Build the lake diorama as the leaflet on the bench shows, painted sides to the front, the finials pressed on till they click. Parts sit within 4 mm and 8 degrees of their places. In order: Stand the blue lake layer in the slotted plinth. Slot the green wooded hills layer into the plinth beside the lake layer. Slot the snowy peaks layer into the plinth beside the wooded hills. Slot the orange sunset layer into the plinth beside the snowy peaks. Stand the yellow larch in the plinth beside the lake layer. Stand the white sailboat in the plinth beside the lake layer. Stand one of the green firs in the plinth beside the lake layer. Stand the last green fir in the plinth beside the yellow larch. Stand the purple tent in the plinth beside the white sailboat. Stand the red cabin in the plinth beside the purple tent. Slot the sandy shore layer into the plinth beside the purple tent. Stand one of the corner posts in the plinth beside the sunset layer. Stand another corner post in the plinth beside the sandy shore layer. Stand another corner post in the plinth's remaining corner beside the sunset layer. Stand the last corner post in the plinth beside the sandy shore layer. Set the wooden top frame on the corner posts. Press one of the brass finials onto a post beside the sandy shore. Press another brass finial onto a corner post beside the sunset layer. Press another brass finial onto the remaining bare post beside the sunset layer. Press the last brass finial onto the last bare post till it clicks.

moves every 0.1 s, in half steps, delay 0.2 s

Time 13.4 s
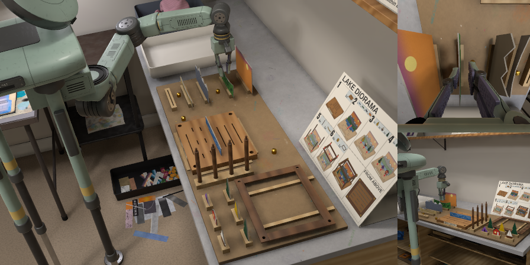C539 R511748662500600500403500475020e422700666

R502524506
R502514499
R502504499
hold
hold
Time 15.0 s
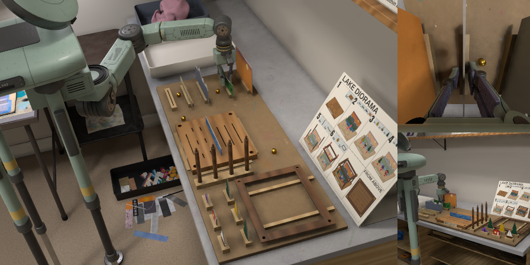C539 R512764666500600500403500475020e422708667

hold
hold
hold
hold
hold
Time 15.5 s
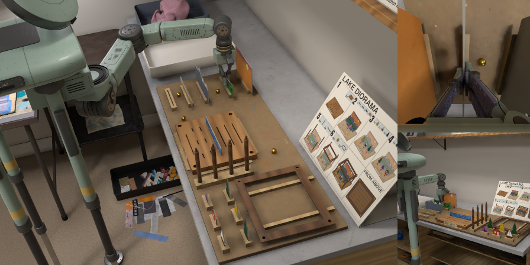C539 R512764666500600500403500475003e422708667

hold
R500496500
R500488500
R500480500
R500476500
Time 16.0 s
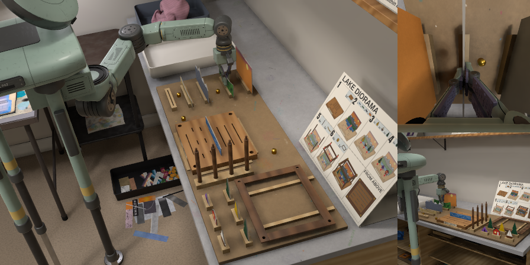C539 R512763666500600500403500475002e422708667

R500484500
hold
hold
R500482500
R499464496
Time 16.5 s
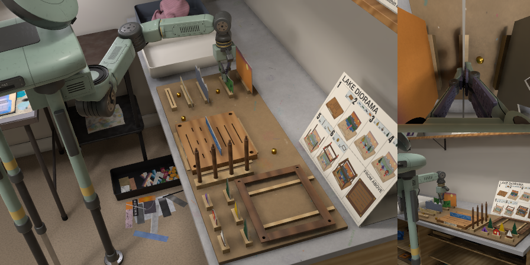C539 R512759666500600500403500475002e422706667

R497466479
R495482457
R494490431
R491492413497500500500
R489494404
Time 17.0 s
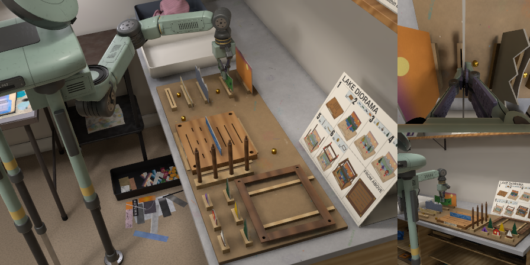C539 R512753659500600500403500475002e422703666

R489496404497500500500
R489496401
R489494401497500500500
R489492398494500500500
R487494403
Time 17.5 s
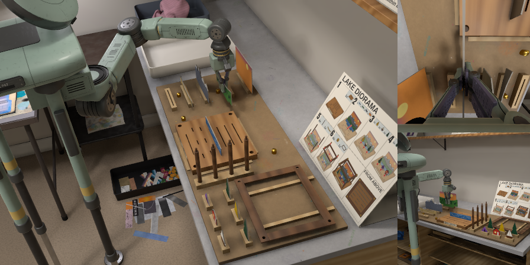C539 R509751632501600499403500475002e424700665

R488496400
R489494404497500500500
R490494403
R489494401497500500500
R490494406497500500500
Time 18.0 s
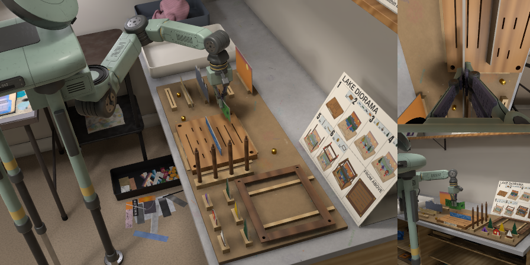C539 R505750605501600496403500475002e432697662

R490498411
R492510430497500500500
R495522454
R498528476
R499524493
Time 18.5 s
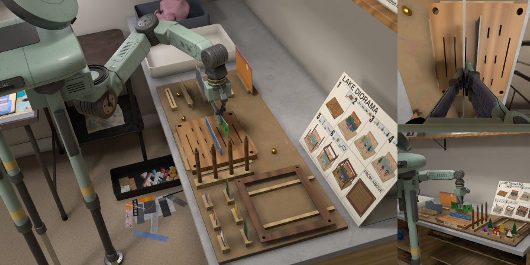C539 R503750582501600495403500475002e443694654

R499512498
hold
R500500500
hold
R501502502
R501512502
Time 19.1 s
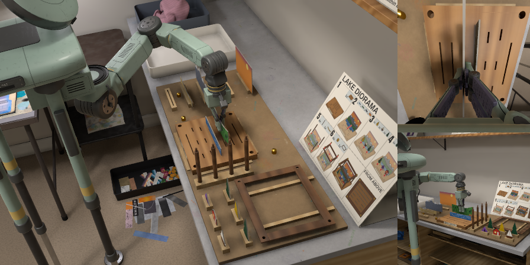C539 R503754580501600495403500475002e445696654

R503522503
R503520500
R500512500
R497506500
R494506500
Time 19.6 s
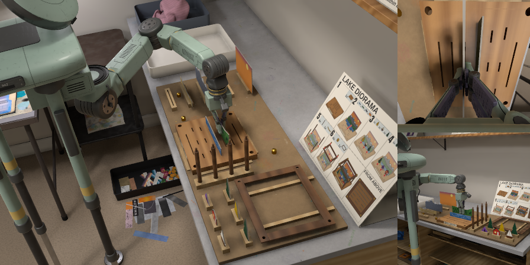C539 R503758580501600495403500475002e446698654

R496508501
R498512501
R501512502
R503510500503500500500
R502512499507500502500
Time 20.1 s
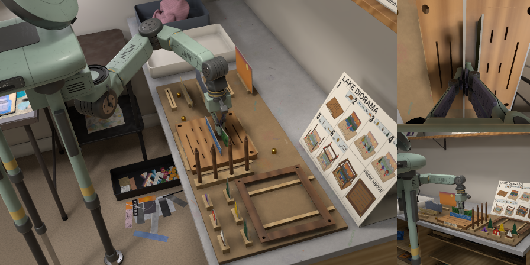C539 R503760580501600494403500475002e446698654

R502514499510500502500
R502510499
hold
R500502500502500499500
hold
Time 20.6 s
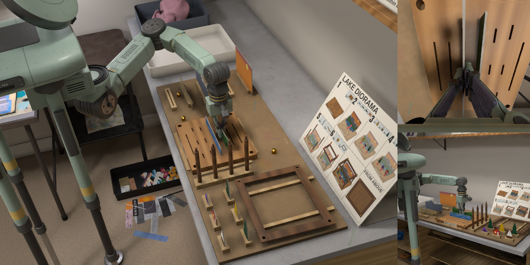C539 R503762579500600499403500475002e449698652

hold
R501502502501500502510
R501502502501500502503
R500498500500500500500
R499480498
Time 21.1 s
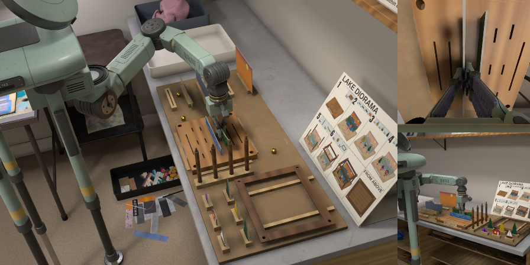C539 R503763580500600500403500475007e449698652

R499458498
R500436500
R500424503500500500512
R498432507
R496450517
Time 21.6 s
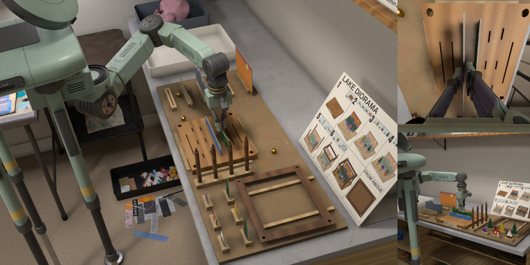C539 R503752580501600500403501475008e448694651

R492472543
R486484570
R482488587
R480488596
R481488598501500502500
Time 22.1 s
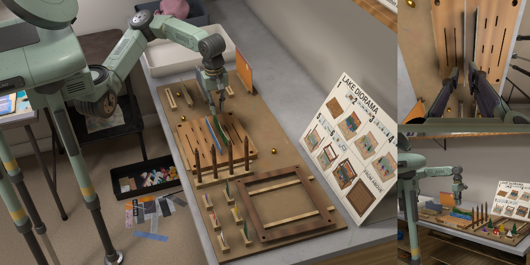C539 R501741591501600500403501475020e440690655

R481488598
R481490598
R481488601
R483486599
R481488598e443498510
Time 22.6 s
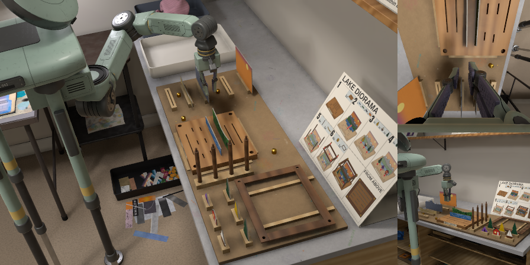C539 R495738619500600500403500475020e421693664

R481488598e442482503
R480488599e449486502
R480488594
R482492587
R488508569
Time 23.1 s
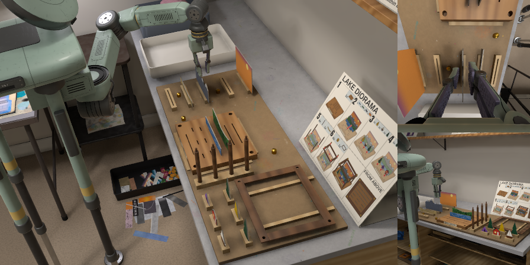C539 R490735646500600500403500475020e405693667

R492522543
R497528521
R500524506
R500514500
hold
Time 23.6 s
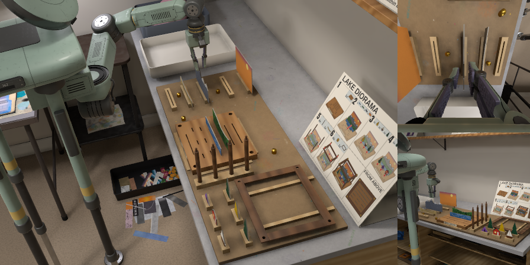C539 R487739659500600500403500475020e399696668

hold
hold
R500520500
R500540500
R500554500
R500558500
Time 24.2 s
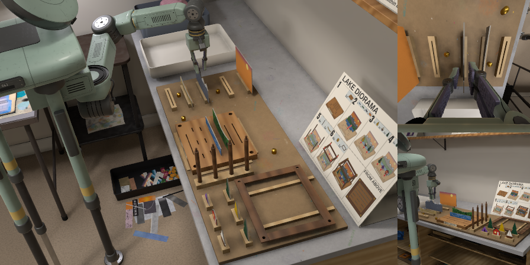C539 R487743659500600500403500475020e399698669

R500558500
R500552500
R499540498
R499528498
R500514500
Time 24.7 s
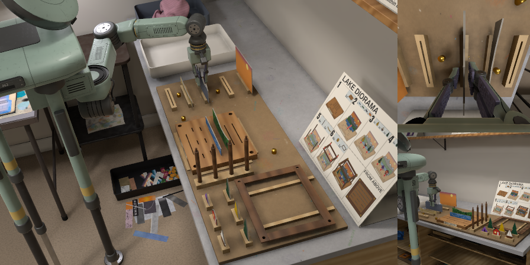C539 R487757659500600500403500475020e398705670

hold
hold
R500500500500500500480
hold
hold
hold
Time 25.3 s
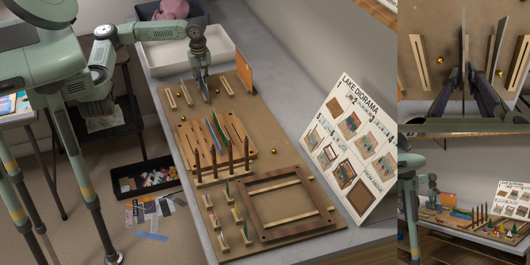C539 R487760659500600500403500475020e397707671

hold
hold
hold
hold
R500498500
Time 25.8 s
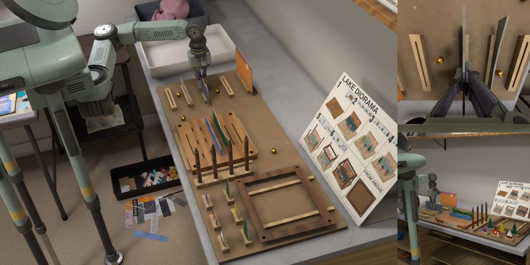C539 R487760659500600500403500475003e397707671

R500494500
R500488500
R500480500
R500476500
R500484500
